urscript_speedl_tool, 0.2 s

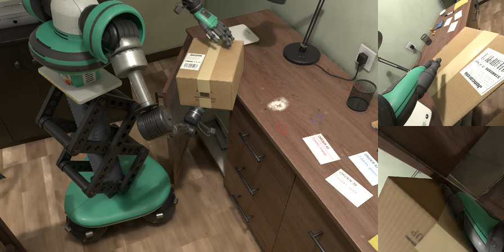R 74 908 1141, 24 -90 37, 50 44 75, 30, tips 56 104 74, 26 144 97, 4 153 102, -18 145 97, -40 123 84. L 54 809 1276, -1 100 2, -91 -2 42, 24, tips 56 -104 74, 27 -144 97, 4 -141 113, -18 -145 98, -40 -123 85. Camera 1764, -2 71 70, 100 3 0

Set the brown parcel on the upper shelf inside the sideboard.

speedl(in_tool([0.000, 0.000, 0.000, 0.00, 0.00, 0.00]), a=5) # right
rq_move(178) # right
set_thumb([0.000, 0.000, 0.000]) # right
set_index([0.000, 0.000, 0.000]) # right
set_middle([0.000, 0.000, 0.000]) # right
set_ring([0.000, 0.000, 0.000]) # right
set_little([0.000, 0.000, 0.000]) # right
speedl(in_tool([0.137, 0.067, -0.009, -0.11, 0.02, 0.31]), a=5) # left
rq_move(183) # left
set_thumb([0.000, 0.000, 0.000]) # left
set_index([0.000, 0.000, 0.000]) # left
set_middle([-0.002, -0.048, -0.042]) # left
set_ring([0.000, 0.000, 0.000]) # left
set_little([0.000, 0.000, 0.000]) # left
